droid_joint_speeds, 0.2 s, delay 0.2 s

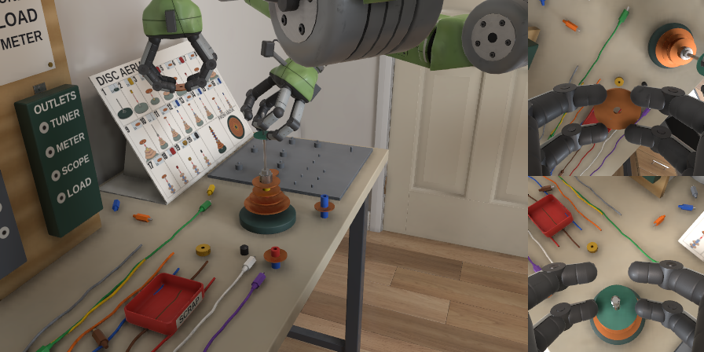R joints 3 -4 66 33 74 -100 44, 597 -53 193, 21 67 -71, 95 -30 0, 23, tips 18 -22 130, 18 17 129, -18 24 131, -18 -24 131. L joints -14 42 46 14 46 -128 115, 655 56 280, 0 0 -100, -56 -83 0, 18, tips 18 18 131, 18 -15 131, -18 -14 131, -18 15 130. Torso joints 811. Base. Camera -74 488 520, 69 -57 -44, -65 -76 -4

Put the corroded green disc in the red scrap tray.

[0.00, -0.03, 0.23, 0.00, 0.08, -0.20, 0.23, 0.82, 0.000, 0.000, 0.000, 0.000, 0.000, 0.000, 0.000, 0.000, 0.000, 0.000, 0.000, 0.000, 0.00, 0.00, 0.00, 0.00, 0.00, 0.00, 0.00, 0.98, 0.000, 0.000, 0.000, 0.000, 0.000, 0.000, 0.000, 0.000, 0.000, 0.000, 0.000, 0.000, 0.000, 0.000, 0.000, 0.00]
